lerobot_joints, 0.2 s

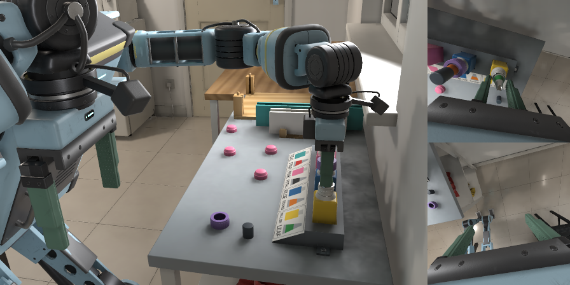R joints 134 72 -72 131 116 -110 65, 341 -314 271, 0 0 -100, 0 -100 0, 110. L joints 120 10 -87 64 90 -92 54, 610 49 130, 0 -1 -100, 0 -100 1, 32. Torso joints 368. Base. Camera 581 -666 515, -23 88 -41, 97 23 -5
{"right_j1.pos": 134.1, "right_j2.pos": 71.9, "right_j3.pos": -71.6, "right_j4.pos": 131.3, "right_j5.pos": 115.6, "right_j6.pos": -110.2, "right_j7.pos": 64.9, "right_grip.pos": 100, "left_j1.pos": 120.4, "left_j2.pos": 10.0, "left_j3.pos": -87.3, "left_j4.pos": 63.7, "left_j5.pos": 89.7, "left_j6.pos": -92.4, "left_j7.pos": 53.7, "left_grip.pos": 29, "t1.pos": 368.3, "forward.pos": 0.0, "left.pos": 0.0, "turn_left.pos": 0.0}

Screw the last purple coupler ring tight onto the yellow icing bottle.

{"right_j1.pos": 134.1, "right_j2.pos": 71.9, "right_j3.pos": -71.6, "right_j4.pos": 131.4, "right_j5.pos": 115.7, "right_j6.pos": -110.2, "right_j7.pos": 65.0, "right_grip.pos": 100, "left_j1.pos": 120.4, "left_j2.pos": 12.9, "left_j3.pos": -86.7, "left_j4.pos": 71.4, "left_j5.pos": 89.7, "left_j6.pos": -93.0, "left_j7.pos": 64.0, "left_grip.pos": 29, "t1.pos": 368.3, "forward.pos": 0.0, "left.pos": 0.0, "turn_left.pos": 0.0}
